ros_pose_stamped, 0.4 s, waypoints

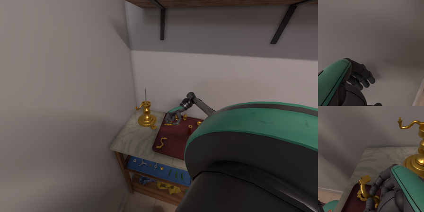R 335 -456 129, -40 63 -67, 87 48 -7, 0, tips 18 36 106, 19 55 108, 7 45 63, -10 42 56, -22 42 51. L 268 230 -13, -3 4 -100, -100 5 3, 39, tips 15 -20 124, 21 -74 125, 4 -74 126, -12 -75 122, -28 -76 109. Base. Head -46 34. Camera 71 -64 602, 57 -59 -57, -72 -70 1
right_pose: {position: {x: 0.3349, y: -0.4557, z: 0.1294}, orientation: {x: -0.478, y: -0.779, z: -0.178, w: 0.364}}
right_gripper: {position: 0.0000}
right_thumb: {thumb_x: 0.0179, thumb_y: 0.0355, thumb_z: 0.1057}
right_index: {index_x: 0.0188, index_y: 0.0546, index_z: 0.1075}
right_middle: {middle_x: 0.0067, middle_y: 0.0449, middle_z: 0.0626}
right_ring: {ring_x: -0.0105, ring_y: 0.0423, ring_z: 0.0558}
right_little: {little_x: -0.0221, little_y: 0.0421, little_z: 0.0506}
left_pose: {position: {x: 0.2679, y: 0.2300, z: -0.0132}, orientation: {x: -0.690, y: 0.723, z: 0.027, w: 0.003}}
left_gripper: {position: 0.0390}
left_thumb: {thumb_x: 0.0147, thumb_y: -0.0197, thumb_z: 0.1243}
left_index: {index_x: 0.0210, index_y: -0.0736, index_z: 0.1254}
left_middle: {middle_x: 0.0041, middle_y: -0.0736, middle_z: 0.1255}
left_ring: {ring_x: -0.0124, ring_y: -0.0746, ring_z: 0.1217}
left_little: {little_x: -0.0276, little_y: -0.0765, little_z: 0.1092}
base: {forward: 0.0000, left: 0.0000, turn_left: 0.000}
head: {pan: -0.798, tilt: 0.595}

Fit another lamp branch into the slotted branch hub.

right_pose: {position: {x: 0.3856, y: -0.4550, z: 0.1498}, orientation: {x: -0.580, y: -0.620, z: -0.249, w: 0.466}}
right_thumb: {thumb_x: 0.0186, thumb_y: 0.0407, thumb_z: 0.1031}
right_index: {index_x: 0.0198, index_y: 0.0490, index_z: 0.1045}
right_ring: {ring_x: -0.0107, ring_y: 0.0425, ring_z: 0.0557}
right_little: {little_x: -0.0217, little_y: 0.0421, little_z: 0.0504}
left_pose: {position: {x: 0.2677, y: 0.2302, z: -0.0132}, orientation: {x: -0.690, y: 0.723, z: 0.027, w: 0.003}}
left_thumb: {thumb_x: 0.0148, thumb_y: -0.0193, thumb_z: 0.1245}
left_index: {index_x: 0.0209, index_y: -0.0738, index_z: 0.1255}
left_middle: {middle_x: 0.0041, middle_y: -0.0737, middle_z: 0.1252}
left_ring: {ring_x: -0.0125, ring_y: -0.0750, ring_z: 0.1217}
left_little: {little_x: -0.0275, little_y: -0.0766, little_z: 0.1091}
